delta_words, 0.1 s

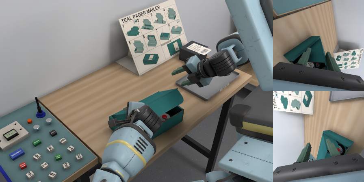R 174 635 891, -56 66 50, 66 72 -21, 50. L -35 701 732, -33 63 71, 9 -72 68, 49. Base. Camera 824, 0 62 79, 100 -1 0

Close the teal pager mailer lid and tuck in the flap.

R left 5 up 22 near 36 tipnear 11 cw 9 tipright 7 open 4 L left 3 up 3 near 1 tipnear 8 cw 9 tipleft 4 open 4
